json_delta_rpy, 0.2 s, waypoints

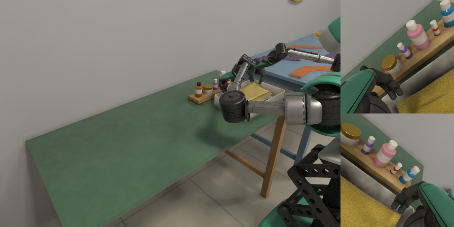R 576 -184 94, 1 0 -100, 100 -3 1, 36, tips 15 21 125, 24 72 126, 6 72 125, -10 40 66, -22 39 59. L 595 32 92, 0 0 -100, -100 4 0, 37, tips 15 -21 124, 23 -72 126, 7 -73 125, -10 -40 66, -21 -39 59. Base. Camera -147 987 694, 68 -51 -53, -62 -78 -4

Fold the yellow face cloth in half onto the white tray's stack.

{"right": {"position": {"x": -0.2, "y": 0.2, "z": 9.1}, "grip": 0.49, "thumb": {"thumb_x": 0.0, "thumb_y": -8.0, "thumb_z": 0.0}, "index": {"index_x": 0.0, "index_y": 8.0, "index_z": 0.0}, "middle": {"middle_x": 0.0, "middle_y": 8.0, "middle_z": 0.0}, "ring": {"ring_x": 0.0, "ring_y": -0.1, "ring_z": 0.0}, "little": {"little_x": 0.6, "little_y": 0.1, "little_z": -0.7}}, "left": {"position": {"x": 0.3, "y": 0.0, "z": 8.6}, "grip": 0.51, "thumb": {"thumb_x": 0.0, "thumb_y": 9.0, "thumb_z": 0.0}, "index": {"index_x": 0.0, "index_y": -9.0, "index_z": 0.0}, "middle": {"middle_x": 0.0, "middle_y": -8.5, "middle_z": 0.0}, "ring": {"ring_x": 0.0, "ring_y": -0.9, "ring_z": -0.1}, "little": {"little_x": -0.6, "little_y": 0.3, "little_z": 0.2}}, "base": {"forward": 0.1, "left": 0.2, "turn_left": 0.0}}
